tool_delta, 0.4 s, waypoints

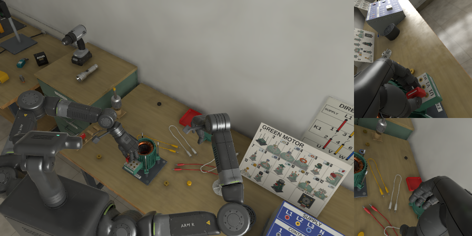R 130 874 678, 0 100 0, -27 0 96, 44, tips 15 17 124, 21 76 125, 4 76 125, -12 77 121, -28 79 109. L -167 1062 682, 1 100 -2, -85 2 52, 8, tips 15 -36 124, 24 -58 125, 6 -60 125, -10 -43 56, -22 -42 51. Base. Camera 1225, 4 75 66, 100 -5 0

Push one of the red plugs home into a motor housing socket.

R500500500500500500501t500499500i500500500m500501500r500499500l500500500 L500500503500500500492t502486495i498509497m500507497r500500500l500500500 B500500500
